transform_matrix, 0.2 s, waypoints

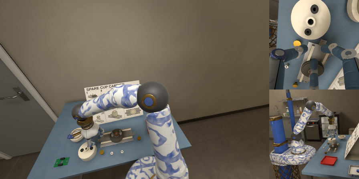R 335 334 94, 0 1 -100, 99 -14 0, 32, tips 0 -24 146, 22 13 146, -20 12 146. Base. Camera 26 138 678, 79 -11 -60, -14 -99 0
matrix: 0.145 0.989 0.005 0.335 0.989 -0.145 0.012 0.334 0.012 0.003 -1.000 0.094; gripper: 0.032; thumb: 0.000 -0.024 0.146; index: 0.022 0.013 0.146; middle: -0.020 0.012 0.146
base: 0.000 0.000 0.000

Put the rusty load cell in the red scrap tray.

matrix: 0.005 1.000 0.006 0.367 1.000 -0.005 0.003 0.243 0.003 0.006 -1.000 0.106; gripper: 0.033; thumb: 0.000 -0.025 0.146; index: 0.022 0.012 0.146; middle: -0.022 0.013 0.147
